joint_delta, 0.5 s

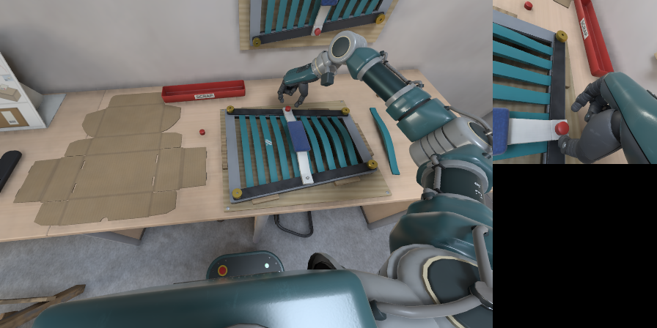R joints 65 50 -60 79 96 -67 -41, 615 -212 77, 0 1 -100, 50 87 1, 23, tips 15 21 124, 15 73 126, 6 44 74, -10 40 66, -22 40 59. Torso joints 600. Base. Head -6 60. Camera 120 -11 535, 49 -5 -87, -10 -100 0

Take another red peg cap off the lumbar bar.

R479494499491494519485501t500499500i500500500m500500499r500500500l500500499 B500500500
